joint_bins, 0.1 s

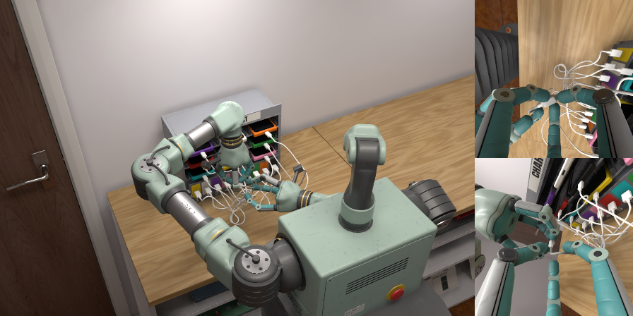R joints 21 22 -50 140 14 -66 -125, 447 31 179, 77 62 -11, -13 -2 -99, 31, tips 0 -23 147, 21 12 147, -20 12 147. L joints 94 21 -88 92 139 -117 -30, 487 63 174, -10 0 -99, 78 62 -8, 14, tips 0 15 132, 15 -7 132, -12 -6 133. Torso joints 393. Base. Camera -544 495 1253, 69 -30 -66, -42 -91 -3

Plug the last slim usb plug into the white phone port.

131 126 127 123 128 129 128 40 128 131 128 126 126 128 130 127 128 128 128 128 128 128 128 128 0 128 128 128 128 128 128 128 128 128 128 128 128 128
